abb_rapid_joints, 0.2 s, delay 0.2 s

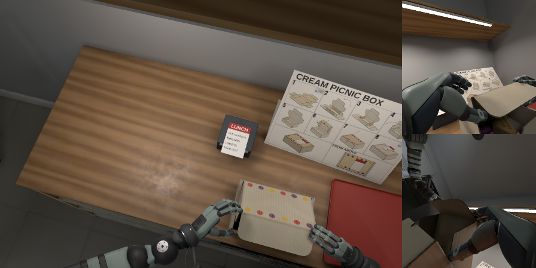R joints 64 50 68 78 -71 -45 -85, 501 -142 993, 36 91 -21, -6 25 97, 81, tips 11 -6 104, 18 93 103, 3 93 104, -11 90 102. L joints 88 69 68 130 -19 14 -64, 477 85 1053, 27 -82 -50, -82 7 -56, 60, tips 13 -2 105, 17 -74 106, 4 -76 105, -10 -74 102. Torso joints 736. Base. Camera 353 148 1952, 36 9 -93, 25 -97 0
T_ROB_R: MoveAbsJ [63.7,50.5,68.2,78.0,-71.2,-45.2,-85.4], vmax, fine, tool0;
T_ROB_R: g_MoveTo 80.6;
T_ROB_R: Set_thumb [11.3,-6.3,104.2];
T_ROB_R: Set_index [18.0,92.7,102.6];
T_ROB_R: Set_middle [3.3,93.4,104.3];
T_ROB_R: Set_ring [-11.0,90.2,102.5];
T_ROB_L: MoveAbsJ [88.3,69.3,67.7,130.0,-18.8,14.1,-63.8], vmax, fine, tool0;
T_ROB_L: g_MoveTo 60.0;
T_ROB_L: Set_thumb [12.6,-2.2,104.9];
T_ROB_L: Set_index [17.5,-73.6,105.6];
T_ROB_L: Set_middle [3.6,-76.0,105.3];
T_ROB_L: Set_ring [-10.2,-74.3,102.4];
Set_torso [735.7];
Set_base [0.0,0.0,0.0];

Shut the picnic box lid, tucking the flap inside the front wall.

T_ROB_R: MoveAbsJ [62.3,49.4,68.9,75.8,-71.7,-45.7,-84.4], vmax, fine, tool0;
T_ROB_R: Set_thumb [13.3,-13.6,101.6];
T_ROB_R: Set_index [17.0,86.4,104.5];
T_ROB_R: Set_middle [3.5,86.5,105.7];
T_ROB_R: Set_ring [-10.9,90.2,102.5];
T_ROB_L: MoveAbsJ [97.9,52.2,70.0,133.1,1.3,41.6,-39.9], vmax, fine, tool0;
T_ROB_L: g_MoveTo 50.8;
T_ROB_L: Set_thumb [12.7,-7.6,104.8];
T_ROB_L: Set_index [17.5,-71.4,105.6];
T_ROB_L: Set_middle [3.6,-71.0,105.3];
T_ROB_L: Set_ring [-10.2,-70.3,102.4];
Set_base [0.1,0.0,0.0];
